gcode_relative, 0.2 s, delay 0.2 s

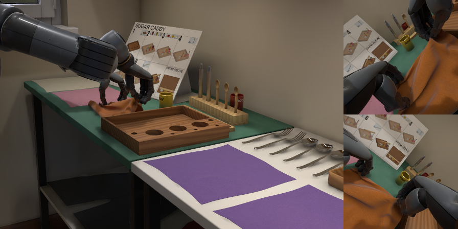R 560 -92 867, 1 0 -100, 99 15 1, 0, tips 19 49 118, 25 61 124, 6 56 124, -13 54 121. L 544 72 821, 0 0 -100, -99 13 0, 47, tips 17 -15 123, 26 -78 125, 6 -79 125, -15 -79 121. Base. Camera -118 -1432 1264, 50 82 -29, 86 -51 2

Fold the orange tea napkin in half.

T2 G91 G1 X-0.8 Y0.4 Z-3.5 A0.0 B0.0 C0.0 S47.2
